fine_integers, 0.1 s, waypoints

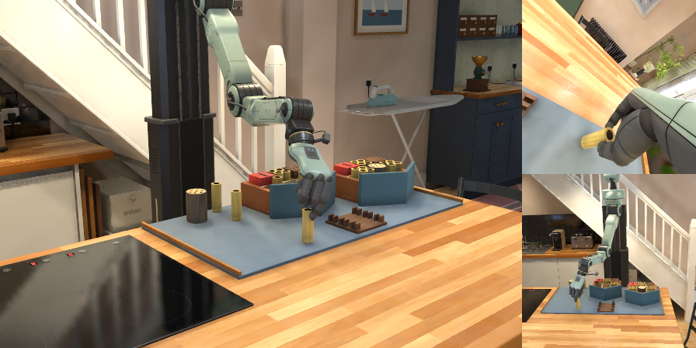R 759 -288 1024, -7 -19 -98, 94 -35 0, 12, tips 20 33 148, 21 76 150, 8 52 86, -13 49 76. Base. Camera 1713 -1405 1494, -69 68 -25, 71 71 0
75896,-28789,102377,24740,17206,-2609,1172,1955,3332,14827,2058,7649,15023,813,5179,8614,-1325,4855,7569,0,0,0

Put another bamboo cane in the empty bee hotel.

75151,-28445,108088,23703,18537,-2569,0,1972,3750,14751,2081,7191,14927,817,5228,8110,-1325,4958,7201,-35,0,-1
